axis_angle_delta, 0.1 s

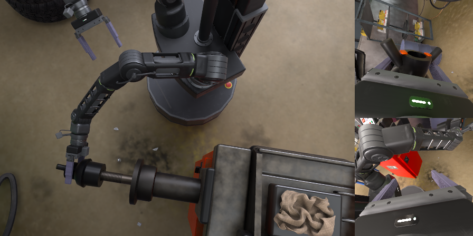R 398 -62 890, -6 80 -59, 95 -14 -29, 110. L 770 296 699, 59 75 -31, -18 -25 -95, 97. Camera 376 476 1831, -10 -17 -98, -88 47 1

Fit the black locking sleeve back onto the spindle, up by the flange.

right position: 0.0 0.0 0.0; rotation: -0.36 -0.82 -0.44 0.1
left position: -3.8 2.8 0.2; rotation: 0.42 0.76 0.50 0.8; gripper: 8.7
